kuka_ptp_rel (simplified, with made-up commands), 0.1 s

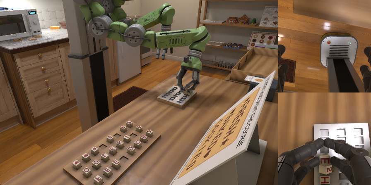R joints -19 21 43 31 100 140 -31, 569 -136 73, -8 -47 -88, -99 16 0, 0, tips 18 -7 146, 18 6 146, -18 17 147, -18 -16 147. L joints -4 -60 90 85 115 154 -152, 344 182 127, 0 0 -100, 0 -100 0, 126, tips 18 74 147, 18 -74 147, -18 -74 147, -18 74 147. Torso joints 767. Base. Camera 773 -978 486, -42 78 -46, 89 46 -2

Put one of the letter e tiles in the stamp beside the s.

; hold
